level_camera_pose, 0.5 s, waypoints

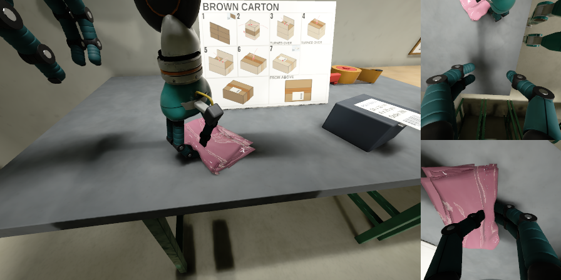R -31 217 236, 7 100 6, -77 9 -63, 12, tips 0 -16 146, 12 12 147, -12 13 147. L -182 45 214, 0 100 1, 13 1 -99, 56, tips 0 37 146, 12 -36 146, -12 -36 147. Base. Head -7 40. Camera 235, 0 65 76, 100 0 0
R492554309507600506423509437012t500500500i500500500m500500500 L455511303500600501513501401056t500500500i500500500m500500500 B500500500 E500500

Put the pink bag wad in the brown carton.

R494555310507600506423509437000t500500499i500490499m500490499 L455511304500600501513501401056 E501500
